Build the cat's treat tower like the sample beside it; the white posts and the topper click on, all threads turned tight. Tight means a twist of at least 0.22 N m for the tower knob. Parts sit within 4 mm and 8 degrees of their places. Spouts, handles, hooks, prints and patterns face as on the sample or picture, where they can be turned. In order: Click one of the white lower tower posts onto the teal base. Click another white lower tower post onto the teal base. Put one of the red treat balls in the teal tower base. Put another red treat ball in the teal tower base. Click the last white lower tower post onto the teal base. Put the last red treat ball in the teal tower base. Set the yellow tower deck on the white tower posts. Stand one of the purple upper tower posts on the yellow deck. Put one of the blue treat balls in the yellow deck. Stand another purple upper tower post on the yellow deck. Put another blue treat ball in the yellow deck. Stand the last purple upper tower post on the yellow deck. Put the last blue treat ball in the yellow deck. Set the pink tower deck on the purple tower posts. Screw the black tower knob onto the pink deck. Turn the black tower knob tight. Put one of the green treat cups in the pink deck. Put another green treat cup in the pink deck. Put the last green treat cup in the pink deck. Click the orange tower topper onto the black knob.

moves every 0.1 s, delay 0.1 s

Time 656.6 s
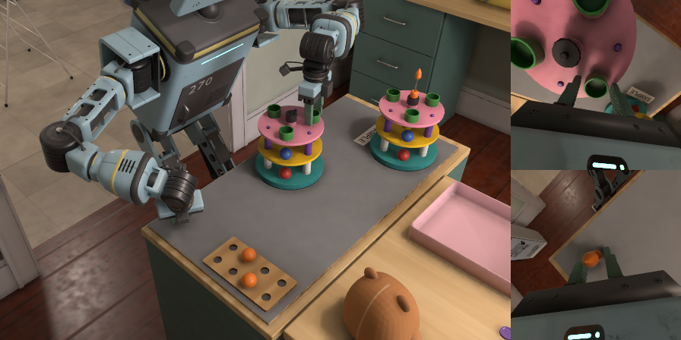C541 R449755495486588545596500529022e385697497 L541716552502600500549499587054e569671623

R501498501 L500498500
R503487502 L501487501
R507473505 L503476505500500500516
R515465512e508489497 L510470518e505484518
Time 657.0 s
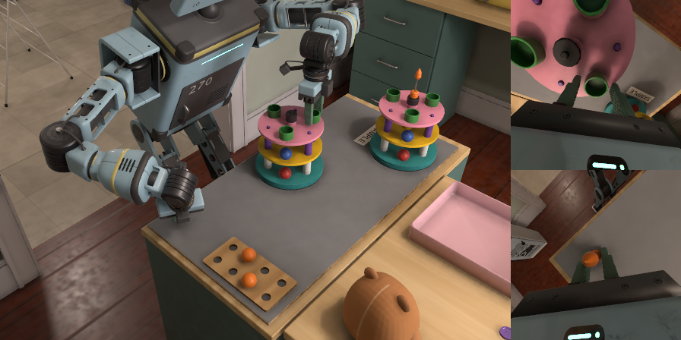C541 R449753495486588545596500529021e385696497 L541714553502600500549499587054e569670623

R524462518 L518471532e512485530
R531463522 L524474540e516489540
R533467524 L526478542500499501500e515492542
R533470525 L526482542e512488547
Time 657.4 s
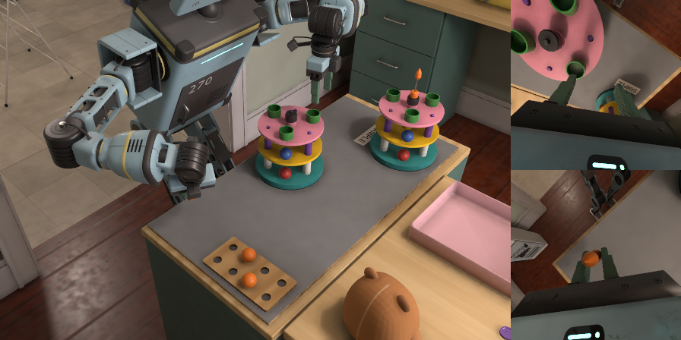C541 R459738502486588545596500529021e391692495 L547702564502600499549500587070e573665634

R534470525 L524486541e509490544
R535471525 L519494534e508499536
R536474526 L514503524e506504525
R537475526501501500500 L508504511
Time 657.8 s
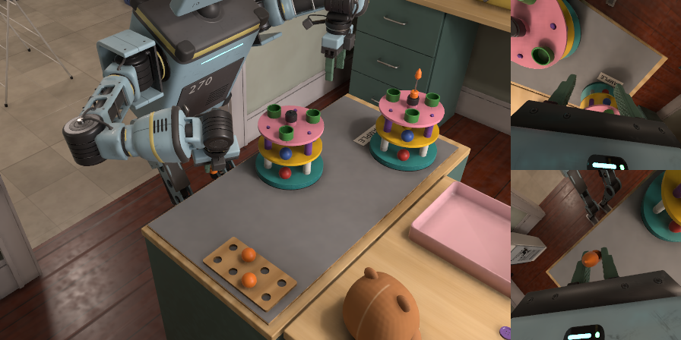C541 R473725513486588545596501529021e405687492 L557696581501600499548501588070e578662653

R537476526
R537477527 L500500500
R537477528e541485506
R538478528e541483509
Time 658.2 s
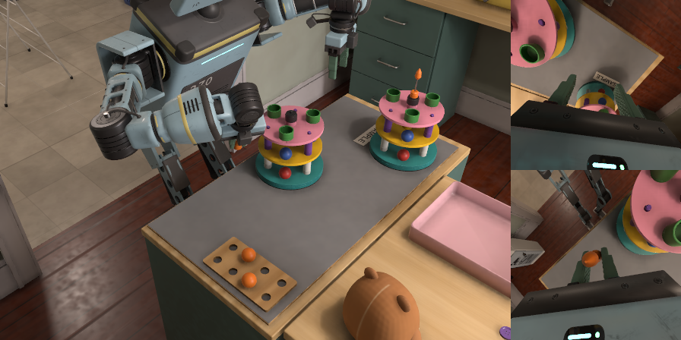C541 R489714524486588545596501528021e422683492 L559697584501600499548500588070e578662656

R539479528
R539482528
R539484528
R539485529
